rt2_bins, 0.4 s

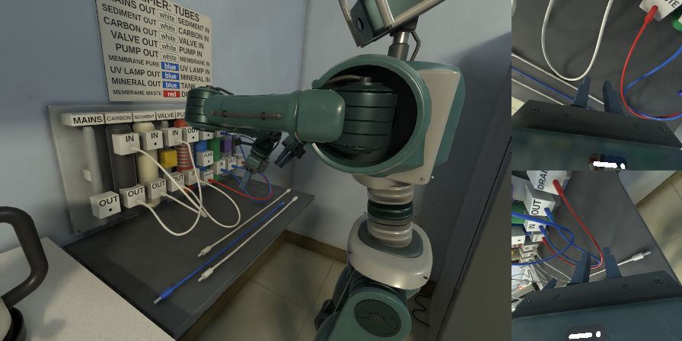R 431 -316 134, 50 37 -78, -30 -78 -56, 24. L 432 -32 122, 38 14 -91, 30 -95 -1, 24. Base. Camera -9 631 427, 49 -82 -30, -85 -52 4

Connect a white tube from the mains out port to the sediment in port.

0 105 126 117 108 145 78 199 104 178 122 128 127 182 199 128 128 128
